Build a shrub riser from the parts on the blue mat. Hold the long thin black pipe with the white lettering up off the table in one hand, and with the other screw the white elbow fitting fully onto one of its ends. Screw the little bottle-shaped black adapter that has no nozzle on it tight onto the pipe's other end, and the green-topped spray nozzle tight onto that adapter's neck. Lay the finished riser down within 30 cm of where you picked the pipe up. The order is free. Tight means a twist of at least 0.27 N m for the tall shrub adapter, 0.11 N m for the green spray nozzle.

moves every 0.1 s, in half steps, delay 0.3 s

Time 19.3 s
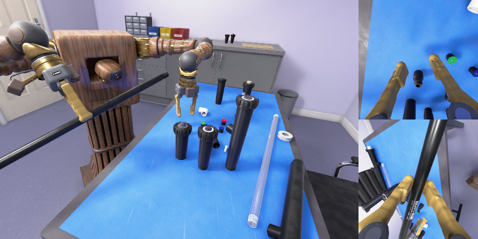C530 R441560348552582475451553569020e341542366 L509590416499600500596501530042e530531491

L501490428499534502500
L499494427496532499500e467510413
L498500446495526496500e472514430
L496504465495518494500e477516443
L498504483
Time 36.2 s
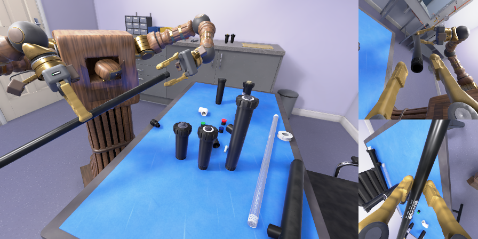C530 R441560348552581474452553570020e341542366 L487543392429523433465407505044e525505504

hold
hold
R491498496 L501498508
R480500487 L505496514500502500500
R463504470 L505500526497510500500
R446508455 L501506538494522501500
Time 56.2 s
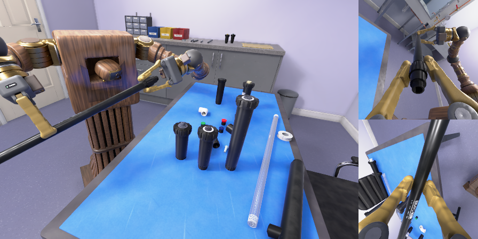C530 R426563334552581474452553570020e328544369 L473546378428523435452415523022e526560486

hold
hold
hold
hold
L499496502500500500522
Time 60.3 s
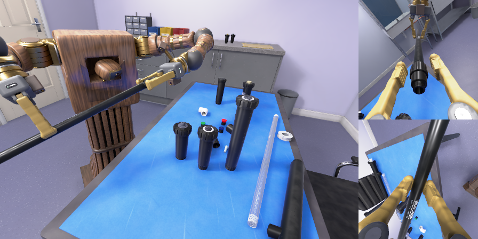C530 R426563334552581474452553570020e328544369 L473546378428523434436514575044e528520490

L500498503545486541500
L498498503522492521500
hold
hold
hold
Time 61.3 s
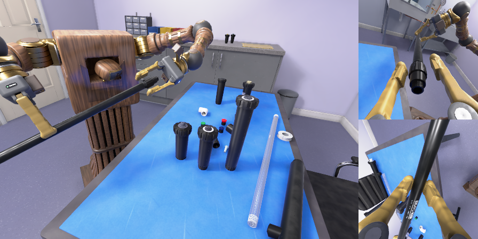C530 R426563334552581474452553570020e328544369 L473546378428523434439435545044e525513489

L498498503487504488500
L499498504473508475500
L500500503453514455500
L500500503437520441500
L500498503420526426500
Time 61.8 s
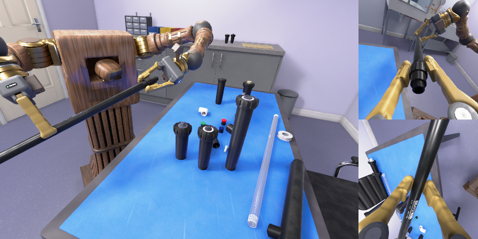C530 R426563334552581474452553570020e328544369 L473546378428523434437439548023e526513489

L498498503410530416500
L498498503402532410500
L499498504399532408500e509560482
L499498504399532408500
L499498504399532408500
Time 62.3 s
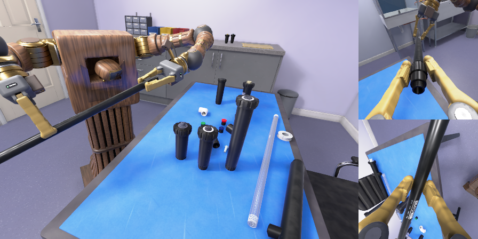C530 R426563334552581474452553570020e328544369 L473546378428524434435510575022e527519490

L500498503399532408500
L499498502399532408500
L499498502399532408500
L498498503399532408500
L498498503399532405500e498556476
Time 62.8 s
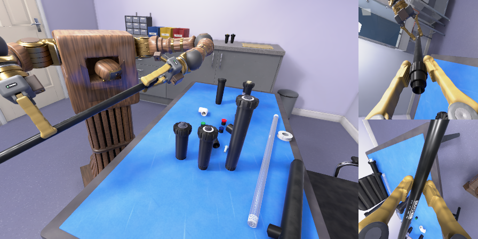C530 R426563335552581474452553570020e328544369 L473546378428523434477581554022e529526491

L499498504399532405500
L499498504400532406500
L499498504399534408500
L498496503399534408500
L498498503399532408500
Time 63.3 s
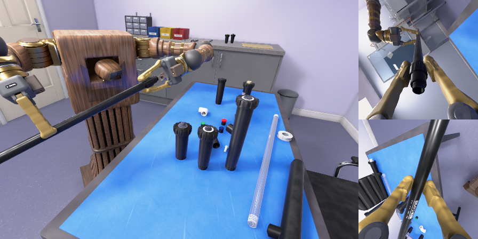C530 R426563335552581474452553570020e328544369 L473546378428523434542590486022e530535491

L498496503399532408500e489556472
L498498503399532408500
L499498502398532406500
L500498503398532406500
L499498504398532406500
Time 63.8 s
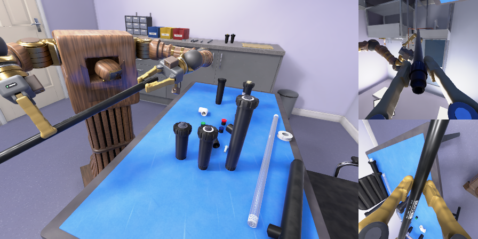C530 R426562335552581474452553570020e328544369 L473546378428523434569510428022e529545489

L498496503400532406500e484546471
L498496503400532406500
L498498503399532408500
L498498503398534406500
L499498504401532409500e480544470
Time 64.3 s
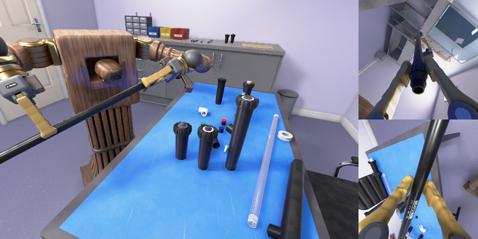C530 R427563335552581474452553570020e328544369 L473546378428523434535431437022e528551488

L499498504410530416500
L498498503422526427500
L498498503437520441500
L498498503449516452500
L499498504462512464500
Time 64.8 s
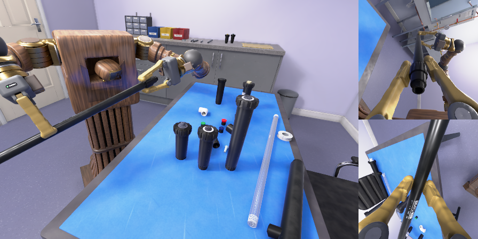C530 R427563335552581474452553570020e328544369 L473546378428523434468405502022e526559486

L499498504470510473500
hold
hold
L500496503495500496500
hold
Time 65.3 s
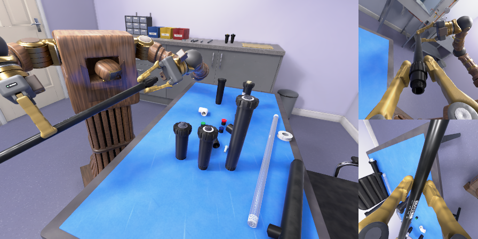C530 R427562335552581474452554569020e328544369 L473547378428523434447420529022e525561485

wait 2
L499496504498500499500
L499496504497500498500e488514479
L499496504495502496500e488514479
L499496504495502496500
L499498504495502496500
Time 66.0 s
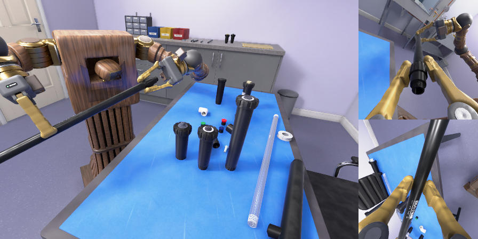C530 R427562335552581474452554570020e328544369 L473546378428523434446422531022e525561485

L499496504495502496500
L499496504495500496500
L499496504496500495500
hold
L499496504497500498500
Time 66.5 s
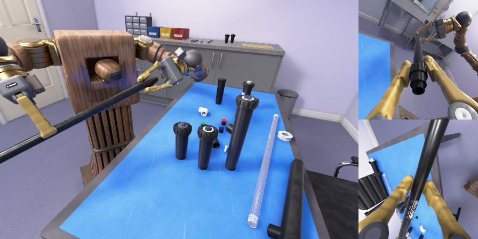C530 R427562335552581474452554569020e328544369 L473546378428523434445423533022e525562485

hold
hold
L500496503498500499500
hold
hold
hold
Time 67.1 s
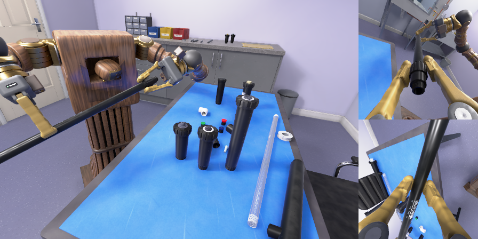C530 R427562335552581474452554570020e328544369 L473546378428523434444425535022e525562485

hold
R498498503502498501500 L499496504498500499500
L499496504497500498500
R498498503503498502500
L499498504497502498500
R496498502502498504500 L499498504497502498500
L499498504498502496500
R496498502502500504500 L499496504498500496500
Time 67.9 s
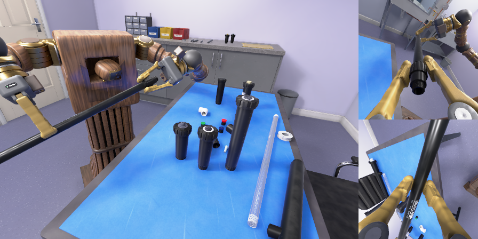C530 R427563335552581474452553570020e328544369 L473546378428523434443426536022e525562485

hold
L502496504497500498500
hold
hold
hold
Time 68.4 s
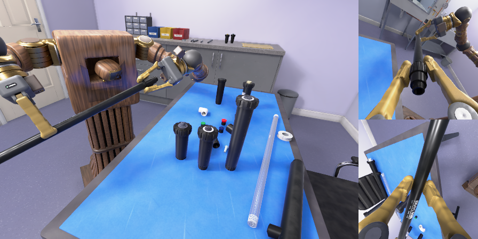C530 R427563334551582475451552570020e328544368 L473546378428523434442427537022e525562485

hold
R496498502502498501500
R496498502503498502500
R496498502504498505500
R496498502505498506500
R498498503505498506500
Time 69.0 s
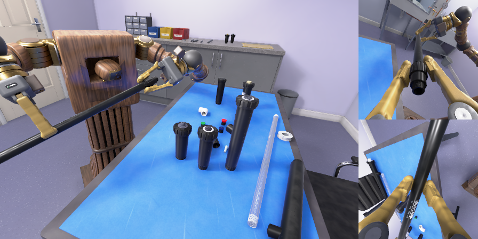C530 R427562335551582476451551570020e329544368 L473547378428523434442427538022e525562485

R498498503505498506500
hold
R496498502504498505500
L499496504
hold
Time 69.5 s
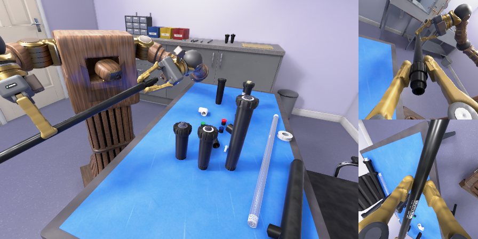C530 R427562335549584479449548571020e330543368 L473546378428523434442427537022e525562485

hold
R496498502502500504500
hold
R498498503504500505500
R498498503505498506500
hold
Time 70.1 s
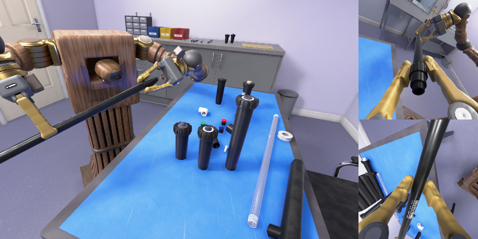C530 R427562334548585480448546571020e331542368 L473546378428523434442427537022e525562485

R498500503506498505500
R495500504
R495500504505498504500
hold
R496498502502500504500
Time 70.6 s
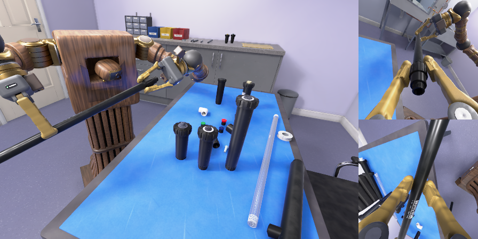C530 R427562334546587482446544572020e332542367 L473546378428523434443427537022e525562485

R496498502502500504500
hold
hold
hold
hold
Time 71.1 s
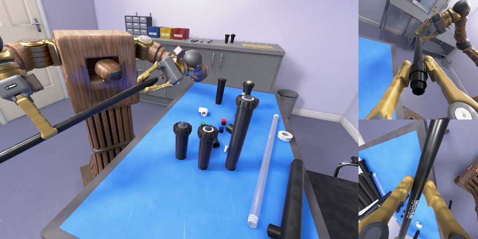C530 R426562335546588484445542573020e333542367 L473546378428523434443427537022e525562485

R498500503502498504500
R498500503504498505500
R498498503505498506500
R496498502505498506500
R496498502505498506500
hold
R495498504504498505500
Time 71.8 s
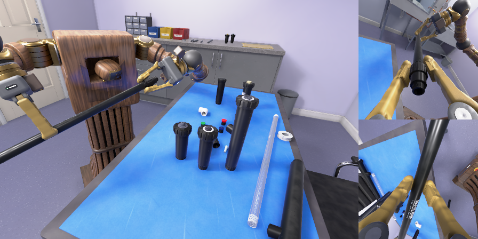C530 R427562335544589486444539573020e334541367 L473546378428523434443427537022e525562485

hold
hold
R498500503503500502500
hold
hold
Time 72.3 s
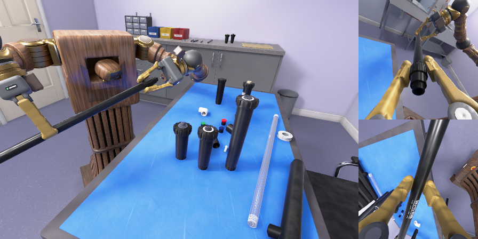C530 R426562335542590488443537573020e335541367 L473546378428523434443427537022e525562485

R496498502
hold
R496498502500500503500
L499496504498500499518
hold
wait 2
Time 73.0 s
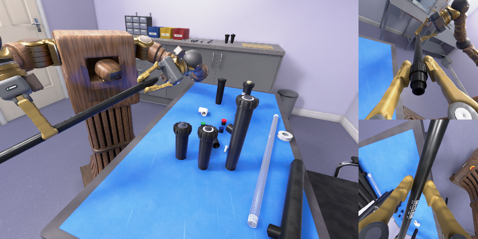C530 R426562335542590489443536574020e336541367 L473546378428523434443427537022e525562485

hold
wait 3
L498500503512496511500
L498502503522492521500
L496504502530490530500
L496504502532490531500
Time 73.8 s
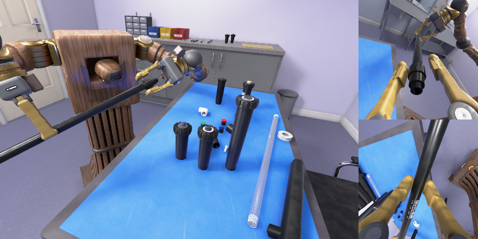C530 R426563335541591489442535574020e336540366 L473546378428523434442428538040e525562485

L497502500522492524500
hold
hold
hold
hold
